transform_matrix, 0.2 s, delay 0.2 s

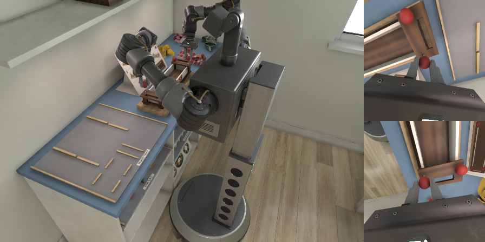R 465 -493 171, 0 0 -100, 99 11 0, 27. L 526 -67 172, 1 0 -100, 48 88 0, 27. Base. Camera -195 870 948, 34 -66 -67, -88 -48 3
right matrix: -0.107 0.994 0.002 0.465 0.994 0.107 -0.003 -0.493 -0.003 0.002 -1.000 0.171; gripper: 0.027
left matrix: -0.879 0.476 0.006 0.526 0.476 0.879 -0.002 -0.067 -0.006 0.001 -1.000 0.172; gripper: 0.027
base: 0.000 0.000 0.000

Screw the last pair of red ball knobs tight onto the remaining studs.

right matrix: -0.107 0.994 0.002 0.465 0.994 0.107 -0.005 -0.494 -0.005 0.001 -1.000 0.176; gripper: 0.000
left matrix: -0.879 0.477 0.006 0.525 0.477 0.879 -0.002 -0.068 -0.006 0.001 -1.000 0.178; gripper: 0.000
